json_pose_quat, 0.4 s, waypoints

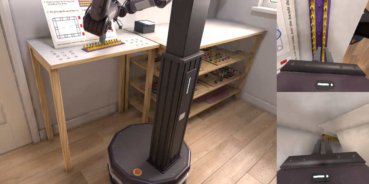R 692 -120 840, 53 64 -57, -77 64 0, 14. L 412 42 846, 2 2 -100, -100 5 -2, 14. Base. Camera -565 760 1216, 58 -63 -51, -71 -70 7
{"right": {"position": [0.692, -0.120, 0.840], "rotation": [0.422, -0.376, 0.801, 0.199], "gripper": 0.014}, "left": {"position": [0.412, 0.042, 0.846], "rotation": [0.016, -0.689, 0.724, 0.001], "gripper": 0.014}, "base": [0.000, 0.000, 0.000]}

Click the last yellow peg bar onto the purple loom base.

{"right": {"position": [0.699, -0.097, 0.830], "rotation": [0.422, -0.377, 0.801, 0.197]}, "left": {"position": [0.419, 0.094, 0.860], "rotation": [0.115, -0.521, 0.846, -0.008]}}
